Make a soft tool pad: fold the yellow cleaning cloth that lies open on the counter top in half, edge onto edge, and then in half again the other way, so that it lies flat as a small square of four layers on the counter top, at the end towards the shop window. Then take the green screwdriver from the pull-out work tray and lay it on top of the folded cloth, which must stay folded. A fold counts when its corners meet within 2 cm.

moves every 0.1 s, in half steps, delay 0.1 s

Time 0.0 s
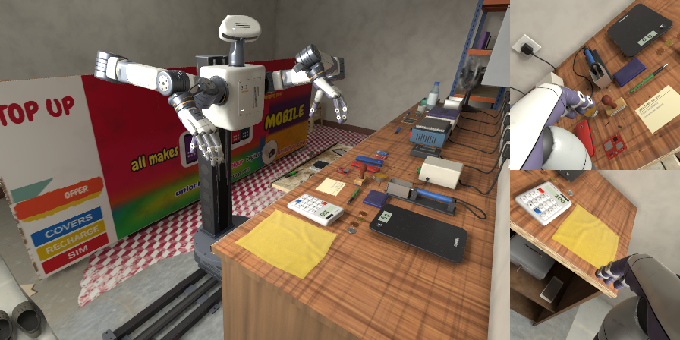C525 R465581449500600500579500439096t515488623i521606624m504606625r487607622l472604602e378528509 L565566511500600500421500562096t515512623i521394624m504394625r487393622l472396602e588534597

hold
B500497500
B500490500
B500480500
B500469500
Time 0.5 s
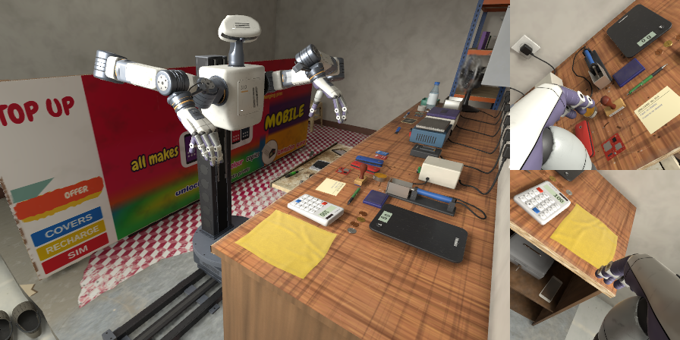C525 R464580447500600500579500439096t515488623i521606624m504606625r487607622l472604602e377528508 L564566510500600500421500562096t515512623i521394624m504394625r487393622l472396602e587534596

B500459500
B500450500
B500443500
B500437500
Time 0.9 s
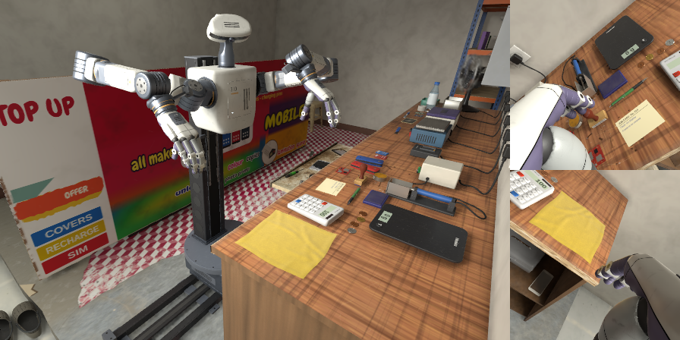C525 R453581433500600500579500439096t515488623i521606624m504606625r487607622l472604602e367528495 L553566495500600500421500562096t515512623i521394624m504394625r487393622l472396602e577534583

B500433500
B500430500
B500429500
B500429500
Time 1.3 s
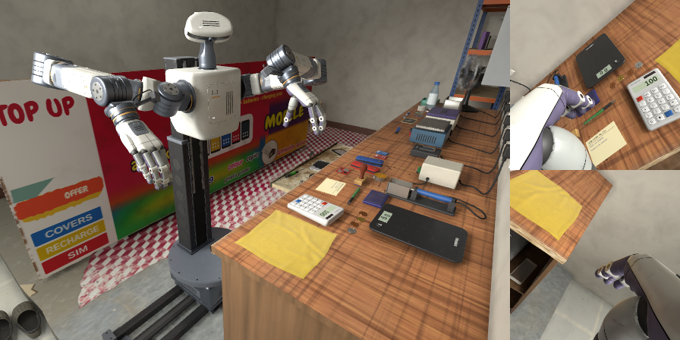C525 R435581411500600500579500439096t515488623i521606624m504606625r487607622l472604602e350528474 L536566473500600500421500562096t515512623i521394624m504394625r487393622l472396602e561534562

B500431500
B500434500
B500439500
B500445500
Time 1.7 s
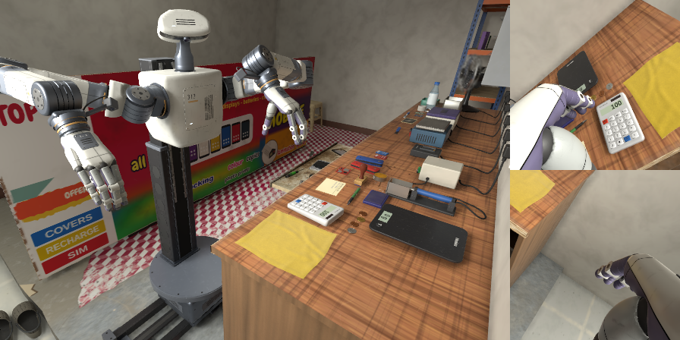C525 R418581388500600500579500439096t515488623i521606624m504606625r487607622l472604602e332528451 L518566450500600500421500562096t515512623i521394624m504394625r487393622l472396602e543534539

B500454500
B500461500
B500471500
B500481500
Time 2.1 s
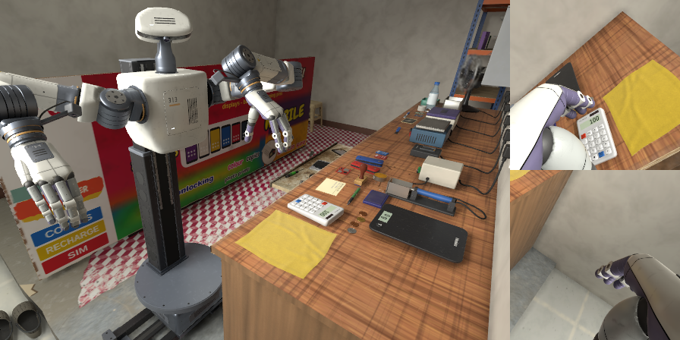C525 R406581373500600500579500439096t515488623i521606624m504606625r487607622l472604602e320528435 L506566435500600500421500562096t515512623i521394624m504394625r487393622l472396602e530534523

hold
hold
hold
hold
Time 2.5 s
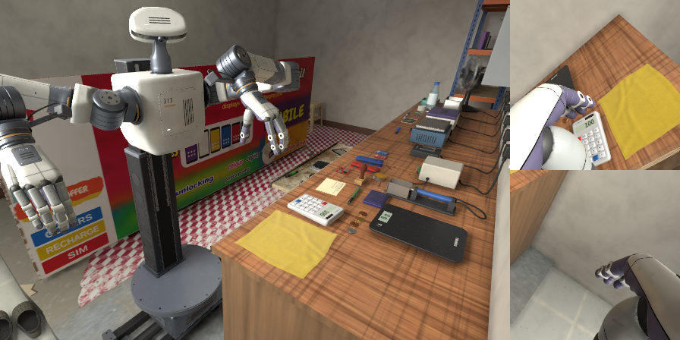C525 R404581371500600500579500439096t515488623i521606624m504606625r487607622l472604602e317528431 L505566433500600500421500562096t515512623i521394624m504394625r487393622l472396602e527534519

hold
hold
hold
Li498500500m500512501r500507501l500501501
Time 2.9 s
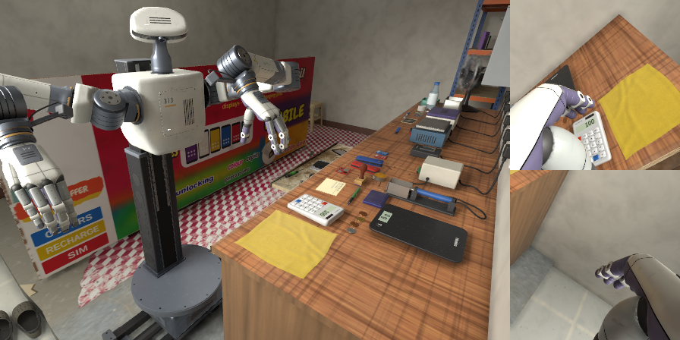C525 R404581371500600500579500439096t515488623i521606624m504606625r487607622l472604602e317528431 L504566433500600500421500562096t515512623i521394624m504394625r487393622l472396602e527534519

Li496500500m500543488r500533498l502518507
Li495500500m501558464r502561474l505549500
Lm502544455r502555453l507563474
Li498500500m502520465r504531452l505544454
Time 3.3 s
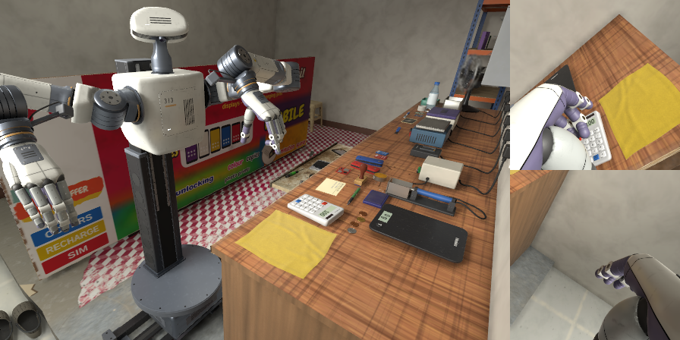C525 R404581371500600500579500439096t515488623i521606624m504606625r487607622l472604602e317528431 L505566433500600500421500562077t515512623i517395624m505446602r486444609l473432608e527534519

Lm501505485r502506471l503515461
Lm500502493r500501488l501500482
Lm500501495r500500495l501499493
Rm500499500 Lr500500497
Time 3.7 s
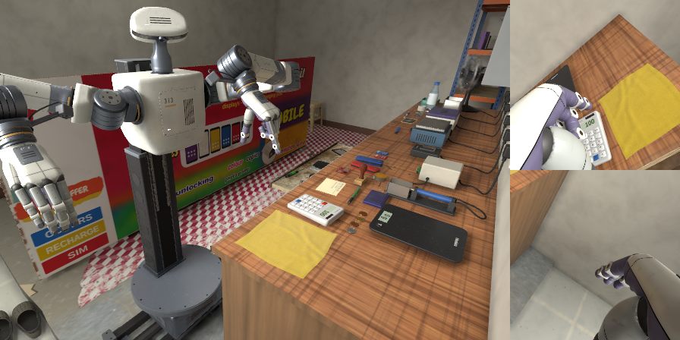C525 R404581371500600500579500439096t515488623i521606624m504606625r487607622l472604602e317528431 L505566433500600500421500562072t515512623i516395624m506456577r490460568l478461563e527534519

Ri498500500m500488501r500494501l500499500 Ll500500498
Ri496500500m500457488r500467498l502482507 Ll500500499
Ri495500500m502442464r502438474l505451500
Rm502456455r502445453l507438474
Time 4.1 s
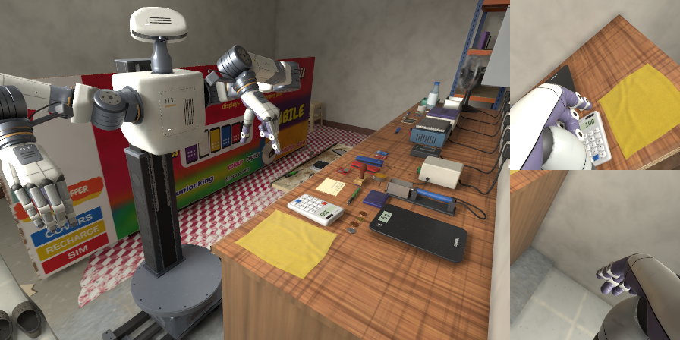C525 R404581371500600500579500439088t515488623i518605624m504576620r487585622l473594607e317528431 L505566433500600500421500562072t515512623i515394624m506457574r490460566l479461560e527534519

Ri498500500m502480465r503469452l505456455
Rl503484459
Rm500498493r500499491l500499479
Rm500500495r500500498
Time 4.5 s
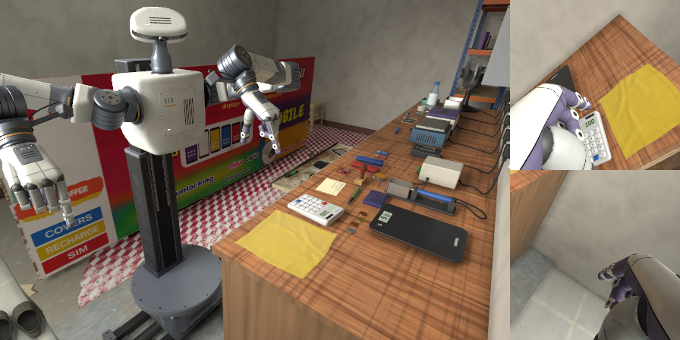C525 R404581371500600500579500439071t515488623i516605624m506544578r490539571l478538564e317528431 L505566433500600500421500562072t515512623i515394624m506457574r490460566l479461560e527534519

Rm500500497r501500498l501500498
R504502500l501501499
R511506499502500499500r500500498
R521512499504498500500r500500498e509520473
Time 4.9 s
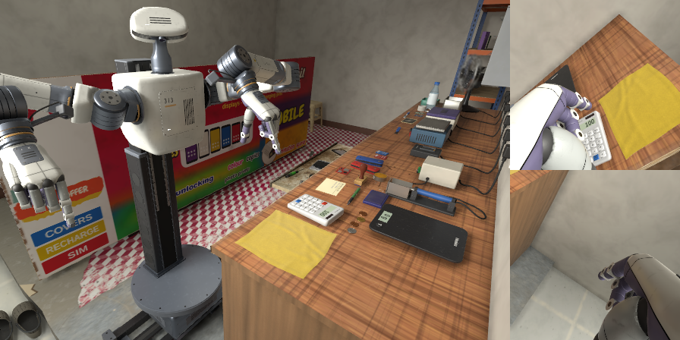C525 R405581371500600500579500438072t515488623i516605624m506544574r491539569l479539560e317528431 L505566433500600500421500562072t515512623i515394624m506457574r490460566l479461560e527534519

R530516497506498499500e513532463
R541522498506496499500e520540453
R550526498508496498500r500501499e524542449
R561528502509496500500e533548440
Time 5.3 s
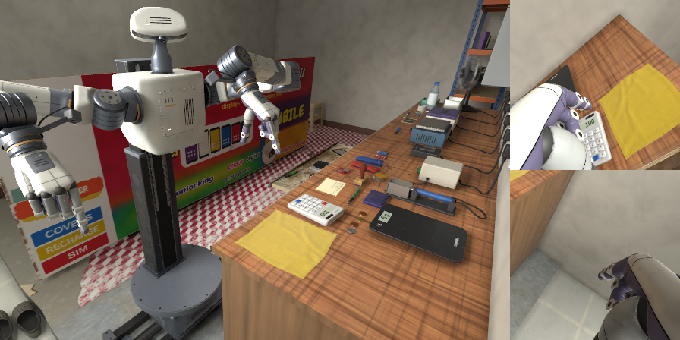C525 R411585371500600504580502440072t515488623i516605624m506544574r490539567l479539560e319533425 L505566433500600500421500562072t515512623i515394624m506457574r490460566l479461560e527534519

R568528503509498500500e542554435
R578530505509498500500e550562432
R586532508511496499500
R595530512511496499500
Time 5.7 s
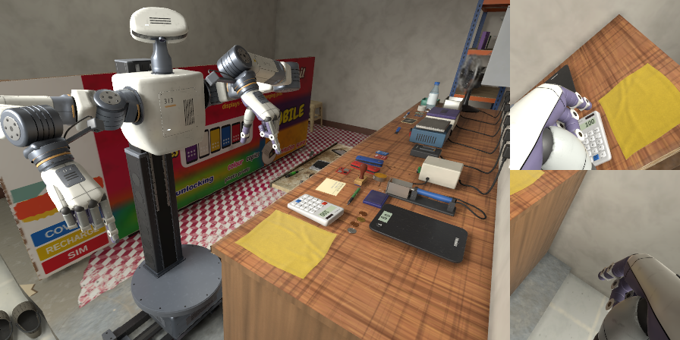C525 R423589372500600510581505441072t515488623i516605624m506543574r490540567l479539560e327544413 L505566433500600500421500562072t515512623i515394624m506457574r490460566l479461560e527534519

R602528518511498499500
R604526523509500500500
R610522530508500498500
R609518534508502498500
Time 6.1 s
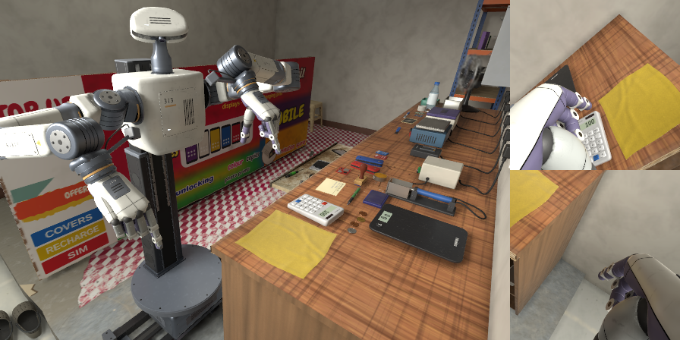C525 R445596376500598518582510444072t515488623i516605624m506543574r490540567l479539560e342558400 L505566433500600500421500562072t515512623i515394624m506457574r490460566l479461560e527534519

R608512539506502499500
R606510545506504499500
R605504547505504497500
R597500551505504497500e605544488
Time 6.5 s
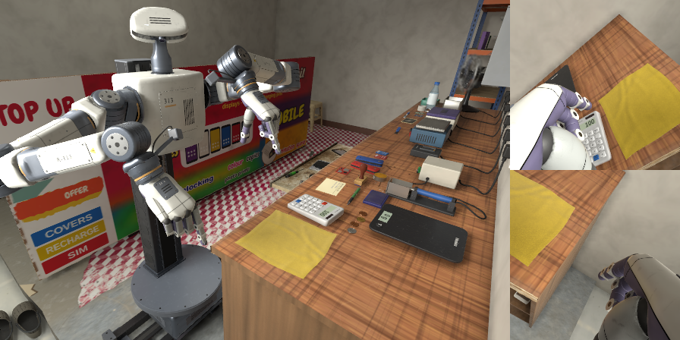C525 R463598383501597522581512443072t515488623i516605624m506543574r490540567l479539560e363570392 L505566433500600500421500562072t515512623i515394624m506457574r490460566l479461560e527534519

R589498551505504497500e602542496
R580496551505504497500e591538501
R571494546504504498500e582528505
R560492542504504498500e572522508
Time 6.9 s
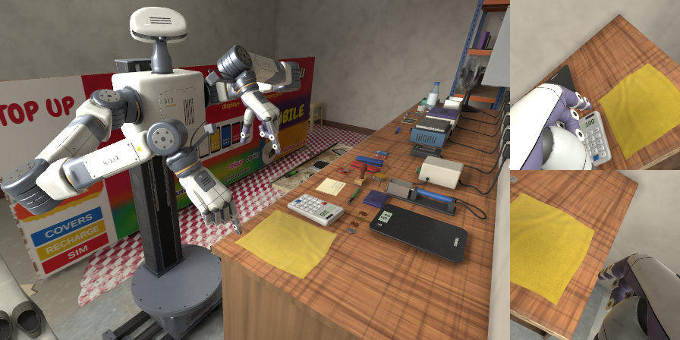C525 R483597394504596526580513441072t515488623i516605624m506543574r490540567l479539560e382578390 L505566433500600500421500562072t515512623i515394624m506457574r490460566l479461560e527534519

R549492538504504498500e560518509
R537494531e545514507
R526496523502502499500e534508506
R515498513e520506504
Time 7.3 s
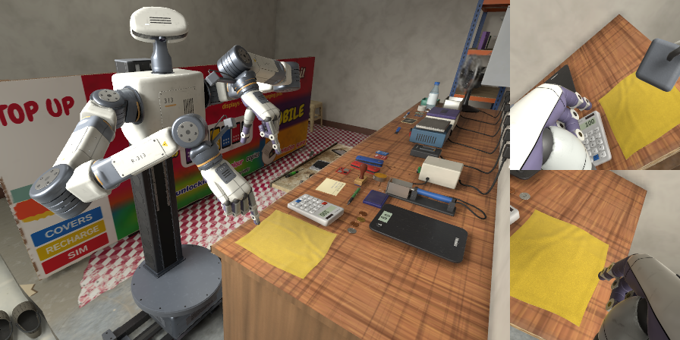C525 R492596401505596528578514439072t515488623i516605624m506543574r490540567l479539560e395582392 L505566433500600500421500562072t515512623i515394624m506457574r490460566l479461560e527534519

hold
hold
R500500500
hold
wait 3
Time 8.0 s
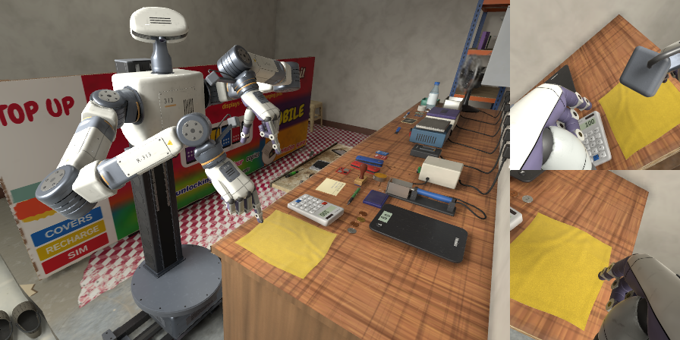C525 R494596402505596529578514439072t515488623i516605624m506543574r490540567l479539560e398583392 L505566433500600500421500562072t515512623i515394624m506457574r490460566l479461560e527534519

R501500502
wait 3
R500504500t500510501i500490501 L507520501497500504500t500490502i500510502
R500510500t500512501i500489501 L516544501495500509500t500494502i500506502l500500499
R500518500t500514501i500486501 L526572503494498516500t500476504i500523504m500500498r500500498l500500498
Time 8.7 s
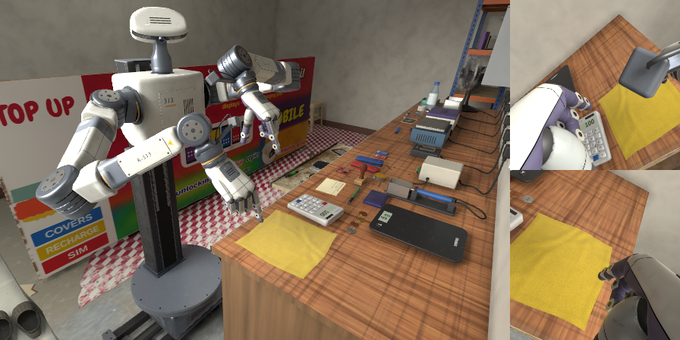C525 R494596402505596529578514439068t515490624i515603625m506543574r490540567l479539560e398583392 L505567433499600499421500562069t515510624i515397625m506457574r490460566l479461560e528535520

R500522500t500512500i500487500 L533590504492498520500t500491500i500510500m500499500r499500500l501500500
R500524500t500513500i500487500 L537602502491498522500t500493499r500500501l500500501
R500524500t500513500i500488500 L535602503490498520500t500501498i500499498r500500501l500500501e526570545
R500522500t500512500i500488500 L533598504492498520500t500495499i500506499m500500501
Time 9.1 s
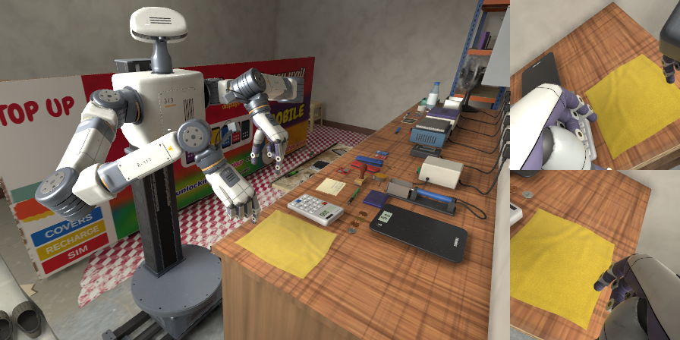C525 R494600402505596529578514439042t515507624i516584625m506543574r490540567l479539560e396585393 L510583433487599494421493561045t515494626i516413627m506456574r490460566l479461559e533548526

R500520500t500510500i500495500 L530588503493498517500t500491499i500510499
R500514500t500507500i500495500 L525570501493500514500t500490500i500510500
R500512500t500502500 L519554502494500510500t500490500i500506500
R499506498t500498500i499500500 L509530500t500491500i500505500
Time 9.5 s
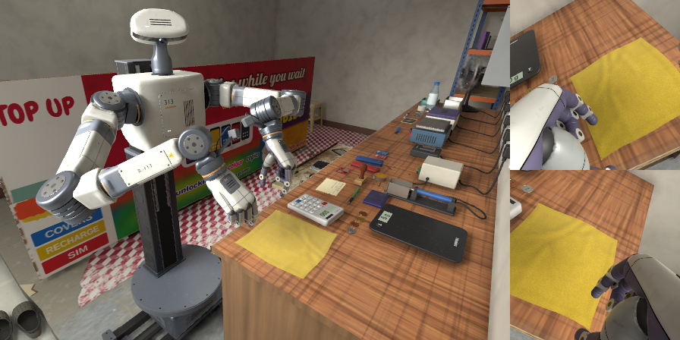C525 R494604402505596529578514439024t515520624i516575625m506543574r490540567l479539560e396587393 L516601434476596489422487561034t515487624i516422625m506456574r490460566l478461560e536560533

Rt501510498i501489498m500500499r500500498l500500499 Lt500498500i500505500
Rt500501500i500499500m501500500r500500499l500499500 Lt500497500
Rt501514497i501487497m500500498r500500498l500500499 Lt500492499i500509499m500500499r500500499l501500499
Rt499496501i499504501m500500501r500500501l500500501 Lt501478495i502521495m500500497r500500497l501500497
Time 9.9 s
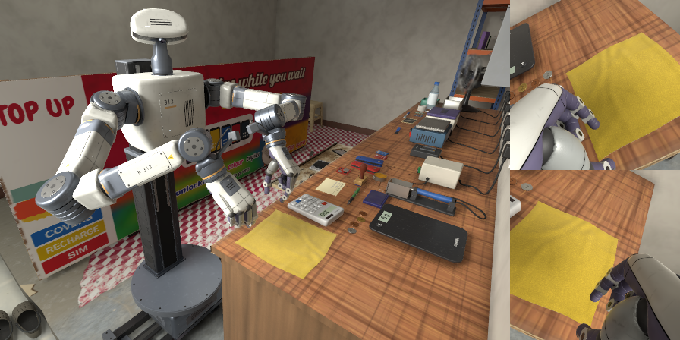C525 R494604402505596529578514439015t516525624i516568625m506543574r490540565l479539559e395587393 L517604434474596488422486561024t515481625i516427626m506456574r490460566l478461560e537563534

R499512503 L501510502t500499500i500499500m500501500r500500501l501500500
R500530504 L500530504t500506501i499492501m500500501r500500501l500500501
R499552507t500497500 L501552506
R500562504 L500562504
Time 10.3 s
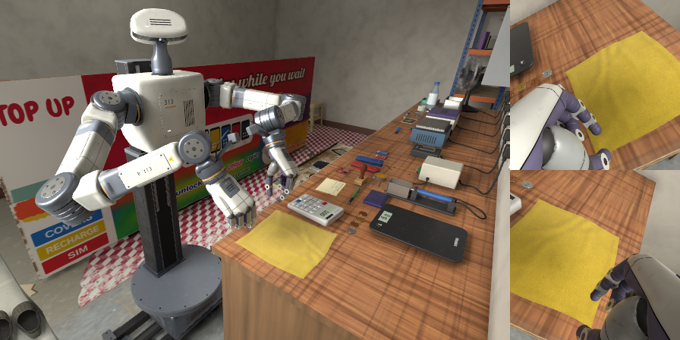C525 R494607402505596529578514439020t515522624i515571625m506543575r490540566l479539560e395588394 L517607434474596488422487561014t515473624i516432625m506457574r490460566l479461559e537564535

R500560504 L502558504
R500546500 L499546503
R498528501 L499530503
R498518501 L498516501501500502500
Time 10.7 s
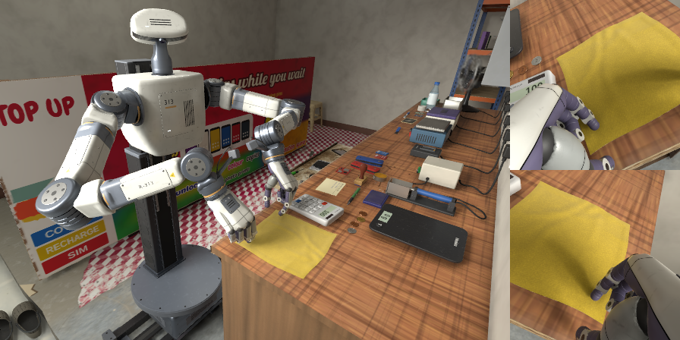C525 R494617403505596529578514439021t515522624i515572625m506543575r490540566l479539560e392593395 L517617435474596488422486561021t515478624i515428625m506456574r490460566l479461560e536570536

R499518503
hold
hold
R489512510i499502501 L492508506i499499501
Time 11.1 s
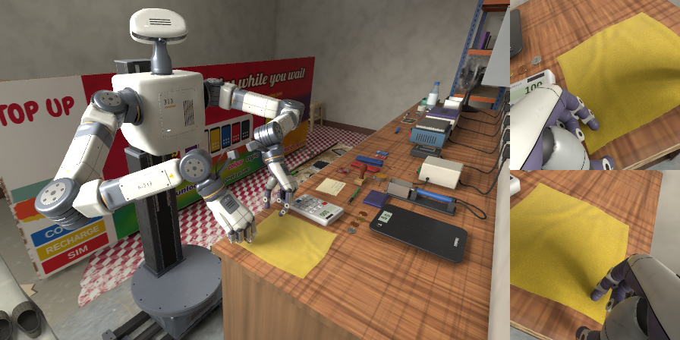C525 R494617403507596527578512439020t515522624i515570625m506543575r490540566l479539560e392593395 L517617435474596487422488561021t515478624i515429625m506456574r490460566l479461560e536570536

R479506517 L484504512
R469506524i499501500 L476504518e503494507
R465508528501500502500 L471506523502500499500
R461512530493500490500 L466510527492500488500i500503500
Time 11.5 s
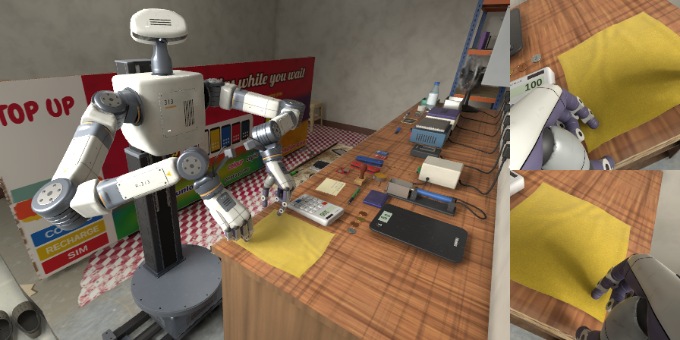C525 R491617405507596528578512439022t515522624i515574626m506543575r490540566l479539560e389593395 L515617437474596487422487561022t515478624i515426626m506456574r490460566l479461560e537570537

R461516530483500477500i500498500 L461514530484500476500i500503500
R462518527477500471500 L463516529477500471500i500504500
R466518527476500469500i500497500 L466516525476500467500
R475520521476500467500i500496500 L476518518476500467500
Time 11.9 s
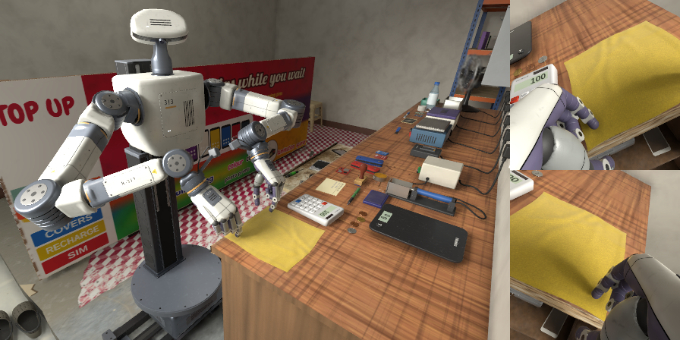C525 R485618410520596518578495438022t515522624i515575625m506543575r490540566l479539560e377595396 L509618441487597477421504561022t515478624i515426626m506456574r490460566l479461560e537572540

R483518515476500467500i500495500 L482516513476500467500i500504499e492530502
R489514510474500468500i500494500 L488512508475500466500e493526499
R492508506474500468500 L491506504475500466500i500505499e494522496
R497504504475500466500i500494499 L496504502473500466500
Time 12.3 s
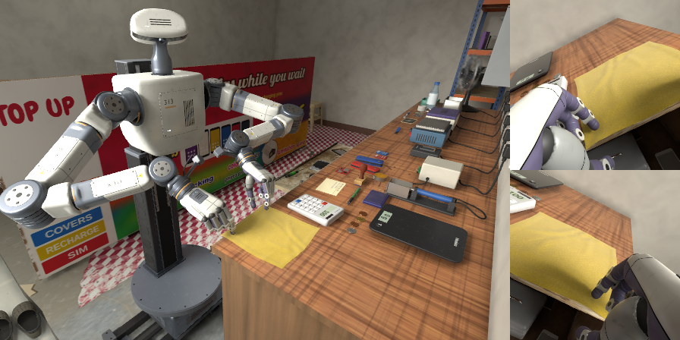C525 R482620413541591501574467441022t515521624i515574626m506543575r490540566l479539560e365597401 L506620444509592461425532558021t515478624i515429625m506456574r490460566l479461560e536578542

R502504499475500466500 L502504499473500466500i500499500
R505508497473500466500i500500499e470538539 L504508498473500466500i500498500
R507510497473500466500i501500500 L506510495473500466500t500499500i500501500
R509510496472500465500t501504500i501496500m500500499r500500499l500500499 L509510491473500466500t500495499i500506499m500500499r500500499l500500499e488524488
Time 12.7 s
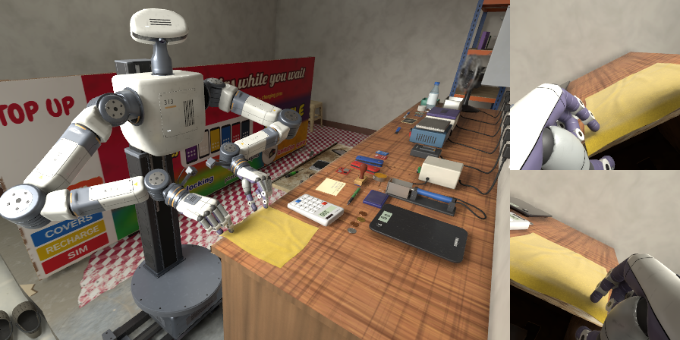C525 R482621412560579486564442449019t515521624i515569625m506543575r490540566l479539560e358604407 L506621443528579445436558550020t515478624i515429625m506456574r490460566l479461560e534584541

R510510493476500467500t500504500i500497500r499500500 L509508491476500467500t500495500i500504500m500500501r500500501l501500500
R506504495483500479500t500504500i499497500 L506502495483500479500t500495500i500504500m500500501r500500501l501500500
R501498497t500504500i500497500 L502500499493500490500i500503501m500500501r500500501l500500501
R498492501t500504500i500497500m500500501 L500492500t500496500i500504500
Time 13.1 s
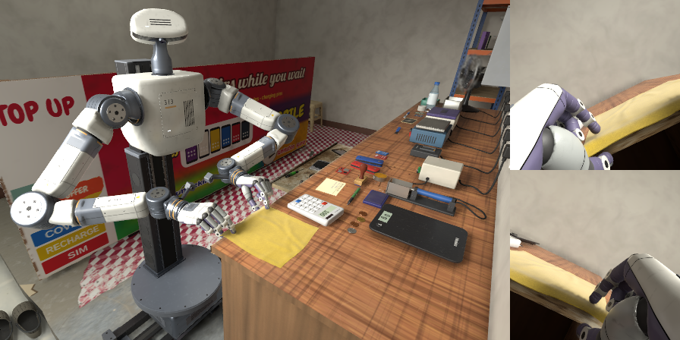C525 R485622411574562475550423460015t515525624i515566625m506543574r490540566l478539559e354614418 L508622441543562434450577540014t515473624i515434625m506457575r490460566l479461559e532588539

R496492502499500498500t500504500i500496500 L496492502t500496500i500505500
R495494503t500504500i500496500 L497492504t500496500
R495496503t500504500l501500500 L495496504t500499499i500503499m500500499r500500499l500500499
R496498502t500501500i500499500 Lt500494498i501507498m500500497r500500497l500500498
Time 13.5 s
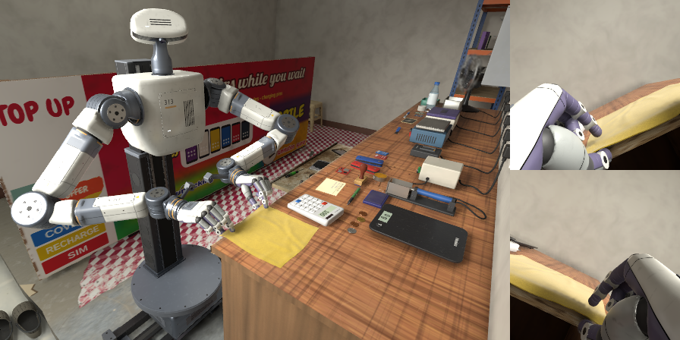C525 R484620411575561474549422461008t515530624i516562625m506543574r490540566l478539559e353614418 L508620442543561434451578539007t516469624i515439625m506457575r490460567l479461560e532588540

Rt500505499i501495499m500500498r500500498l500500499 Lt499499500i500502500m500500499r500500499l501500500
R500500500t500501500i500499500m500501500r501500500l500500501 Lt500496499i501504499m500500499r500500499l501500499
Rt500505499i500495499m500500498r500500498l500500499 Lt500500501i500501501m500500502r500500502l500500501
Rt500502501i500498501m500500501r500500501l500500501 Lt500498501i500502501r500500501
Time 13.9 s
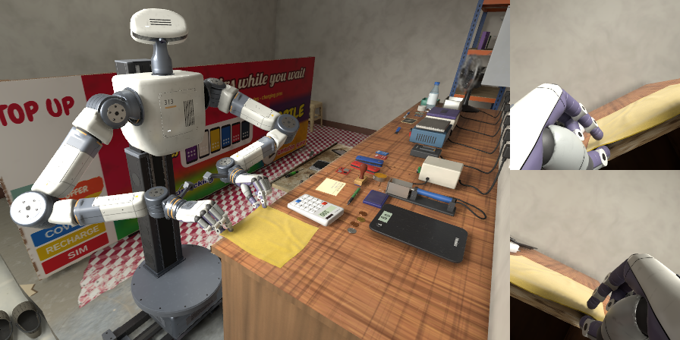C525 R484620411575561474549422461002t515534624i516559625m506544574r490540565l478539559e353613418 L508620442543561434450578539000t515465623i516444624m506457573r490460565l479461559e532588540

Rt499503501 Ll500500501
Rt499502501i500497501 Lt500497500i501504500
Rt500505500i501495500 Lt500495500i501505500
Rt500506500i501494500l501500500 Lt500495500i501505500
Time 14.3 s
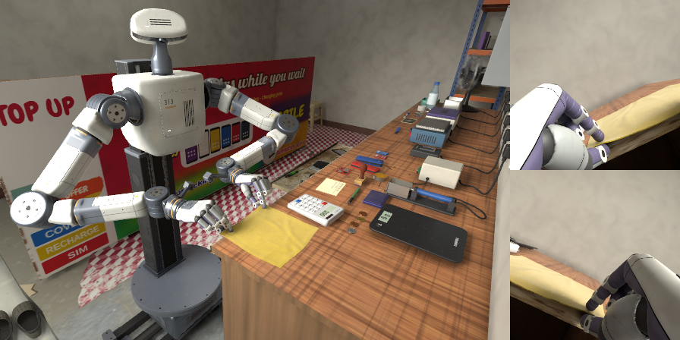C525 R484620411575561474549422461000t515537625i516556626m506543574r490540566l478539560e353613418 L508620442543561434450578539000t515463624i517446626m506457574r490460566l479461560e532588540

Rt500506500i501493499 Li501505499
Rt500507500i501492498 L500500500t500495500i501506498
Rt500508499i500496499 Lt500493499
Rt501506498i501493498 Lt500493499i500502499
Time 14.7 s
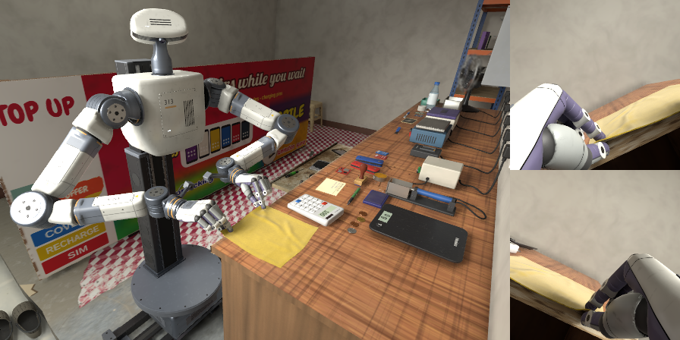C525 R484620411575560474549422461000t514540626i516555626m506543574r490540566l479539560e353613418 L508620442543561434450578539000t515461625i517447626m506457574r490460566l479461560e532588540

Rt501512496i502487495m500500498r500500498l500500498 Lt500494498i500505498m500500499
Rt501513496i502486495m500500497r500500497 Lt501491497i501511497m500500497r500500497l500500498
R502498499501500502500m500500497l501500497 L502498499501500502500l501500497
R504492498504500505500m500500497r500500497 L504492498503500505500t501491497m500500497r500500497
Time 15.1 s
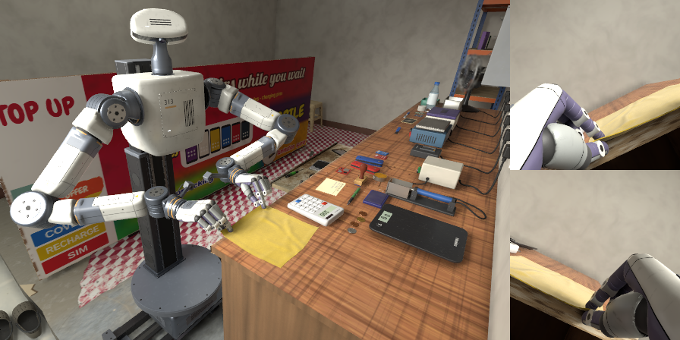C525 R484620411575560474549422461000t514541626i516555626m506543572r490540564l479539558e353613418 L508620442543561434450578539000t515460625i516446626m506456573r490460564l479461559e532588540

R506482495507500510500t501511497i502486496m500500497r500500497l501500498 L506482495507500510500m500500497r500500497l501499497
R511470490512500516500t501508498i502489497m500500497l500500498 L510472493512498516500m500500497r500500497
R515460489517500521500t501510497i502489496m500500497r500501498 L513464489517500521500m500500497r500500497l500500498e514460502
R516458488518500524500t501511496i502488496m500501498l500501498 L515458489518500524500t501491497i501508497m500500497l500500498e516452501
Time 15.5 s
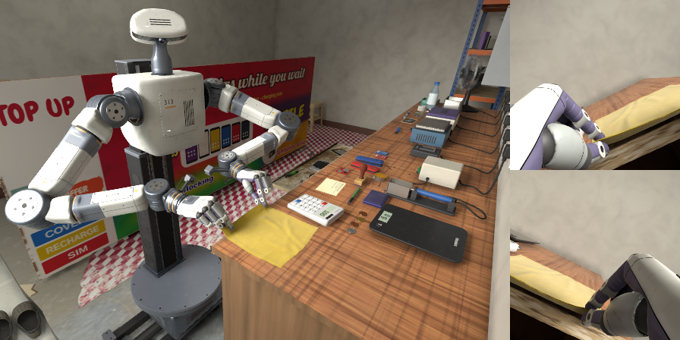C525 R485616410570568478555429456000t514539626i516553626m506543568r490540561l479539555e355609413 L509616441538568438444571543000t515461625i516447626m506456569r490460561l479460555e533585540

R512466492514500520500t501511497i501489497r500501499 L511466490516500519500m500500497r500499498e513458500
R505482496508500512500t501510497i501490497r500501499 L505480496t501490497m500499498l500499499
L500494500i502509497l500499499
Rm500500501l500500501 Lr499499499
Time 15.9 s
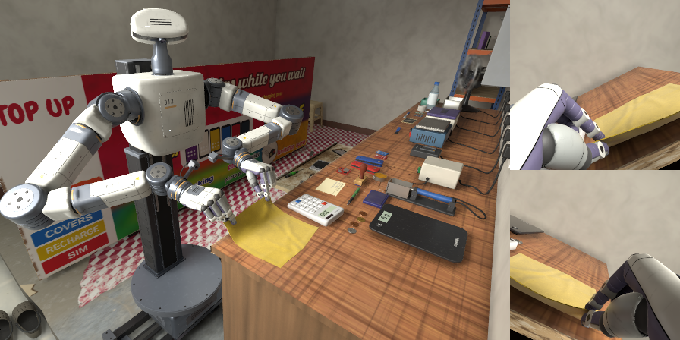C525 R486611409562577484562439451000t514539626i516553626m506544567r490541560l479540554e361601404 L510611440531577444437561549000t515461625i516447626m506456566r491459559l479460553e536578540

Rr500500501 Lr499499499
Lm500500499
Li501510497
L501500502
Lr500499499l500500499
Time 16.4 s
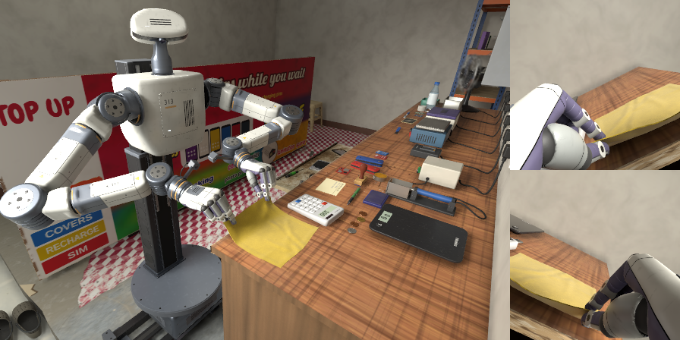C525 R486611409562577484562439451000t514539626i516553626m506544568r490541560l478540555e361601404 L510611440531577444437561549000t515461625i517447626m506455565r490458558l478459553e536578540

Lt501489497
hold
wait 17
R511488490506500508500 L513490489507500510500
R524476480515500517500 L526478481513500518500
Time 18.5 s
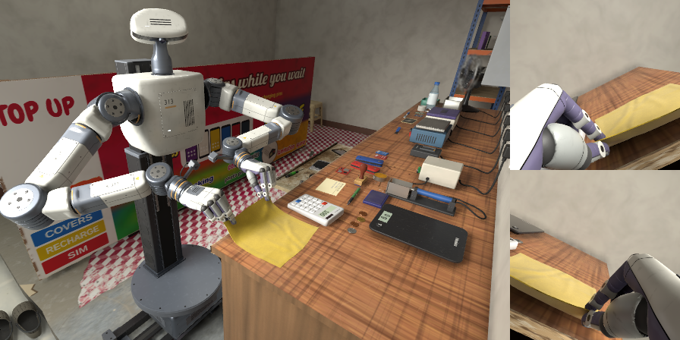C525 R486611409562577484562439451000t514539626i516552626m506544568r490541561l478540555e361601404 L510611440531577444438561549000t515461626i517448626m506455565r490458557l478459552e536578541

R535466472518500524500 L537468471519500526500t501489496
R540470468523500529500 L541468469523500529500e509448496
R545470465524500531500 L546468462524500531500e506446488
R549474459524500531500 L552474460524500531500e504448485
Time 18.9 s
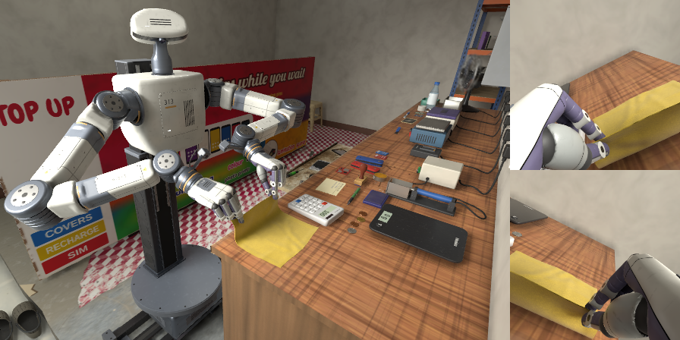C525 R493606404548587495571458444000t514539626i516553626m506544568r490541561l478540555e371596398 L517606435517588455428542555000t515462625i517448626m506455565r490458557l478459552e537571541

R554484459524498531500e587470478 L553484457524500531500
R555494458524498531500e586472485 L554492459524500531500
R553500457524500531500 L554498459524500531500
R550510461523500529500 L550510461524500531500
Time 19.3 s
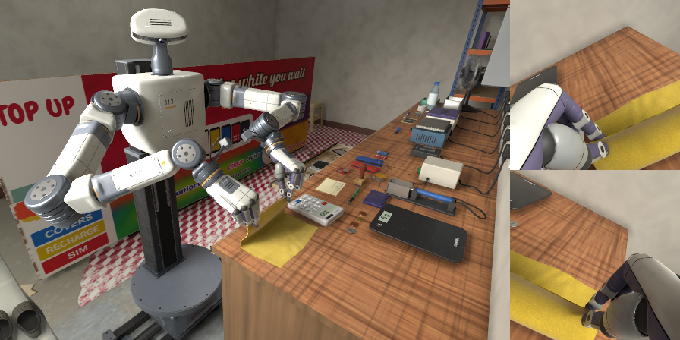C525 R502603396529595510578483440000t514539626i516553626m506544568r490541561l478540555e388590394 L527603427497595470422517560000t515461625i517448626m506455565r490458557l478459552e537562537

R546516462523500529500 L547516464523500529500
R544520466522500527500 L544522466520500528500
R537524471519502526500 L537524471519500526500
R531526476518502524500 L531528476518500524500
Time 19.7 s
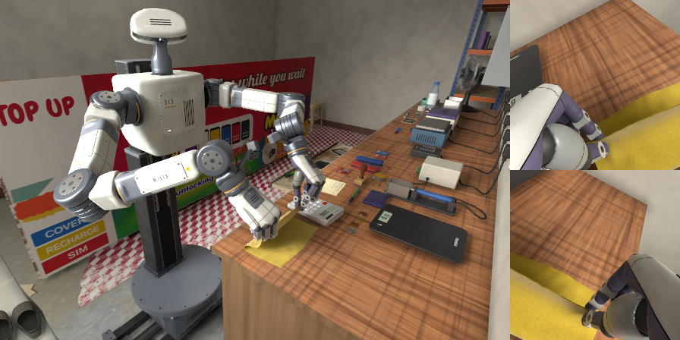C525 R510606390510596526579508439000t514539626i516553626m506544568r490541561l478540555e405586394 L535606421478596484421492561000t515461625i517448626m506455565r490458557l478459552e534561528

R524526480517500521500i502490497 L524528482517500521500
R520526482514500520500t502510497i502491497 L521528483516500519500
R515528486512500516500 L516526488512500516500
R513528489510500515500 L513526489511500515500
